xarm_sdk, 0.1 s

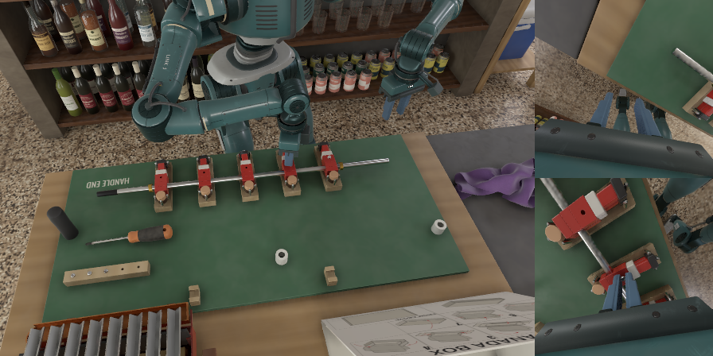R 388 -154 893, 0 0 -100, -78 63 0, 8. L 420 168 928, -1 0 -100, -9 -100 0, 38. Base. Camera 920 -547 1655, -53 32 -79, 52 85 0
right.set_servo_cartesian([388.0, -153.5, 893.1, 179.9, -0.1, -128.9])
right.set_gripper_position(61)
left.set_servo_cartesian([420.0, 168.1, 928.3, -179.9, 0.3, -5.3])
left.set_gripper_position(295)
base.move(0.0, 0.0, 0.0)

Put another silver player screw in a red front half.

right.set_servo_cartesian([388.1, -153.4, 891.1, 179.7, 0.4, -129.0])
right.set_gripper_position(177)
left.set_servo_cartesian([420.2, 168.1, 928.2, -179.9, 0.4, -5.3])
base.move(0.0, -0.1, 0.0)
